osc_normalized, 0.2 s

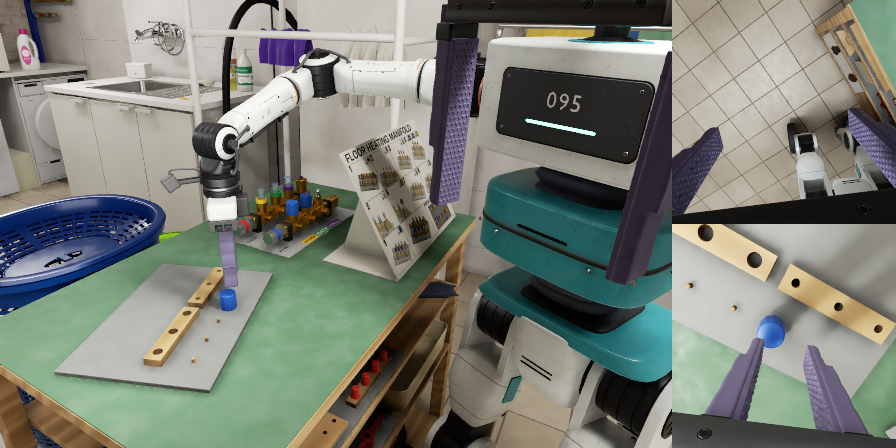R 468 -411 873, -2 0 -100, -38 -93 0, 41. L 474 183 1207, 0 0 -100, 0 -100 0, 128. Base. Camera 737 354 1328, -51 -76 -41, -83 55 1

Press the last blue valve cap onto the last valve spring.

[0.075, 0.059, -0.053, -0.010, -0.012, 0.055, 0.35, 0.000, 0.000, 0.000, 0.000, 0.000, 0.000, -1.00, 0.000, 0.000, 0.000]
